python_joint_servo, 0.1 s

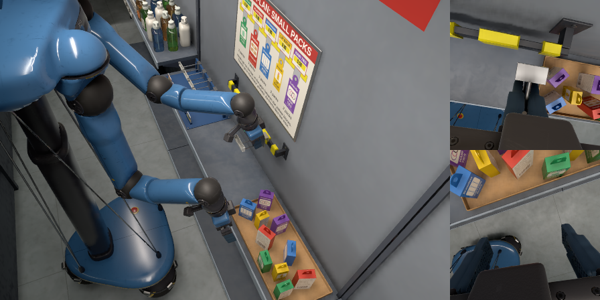R joints 45 2 122 11 -111 -34, 377 -459 987, 29 -3 -96, -10 -99 0, 94. L joints -46 49 59 -15 -95 47, 577 -225 1061, 34 1 -94, 5 -100 0, 8. Torso joints 751. Base. Camera 141 -951 1988, 26 60 -76, 94 -35 4
right.servo_j([0.793, 0.031, 2.135, 0.198, -1.931, -0.600])
right.gripper.move(0.094)
left.servo_j([-0.812, 0.862, 1.029, -0.258, -1.657, 0.812])
left.gripper.move(0.008)
torso.move(0.751)
base.move(0.000, 0.000, 0.000)

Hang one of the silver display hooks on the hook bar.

right.servo_j([0.794, 0.032, 2.134, 0.199, -1.931, -0.600])
left.servo_j([-0.808, 0.868, 1.018, -0.257, -1.651, 0.810])
left.gripper.move(0.000)
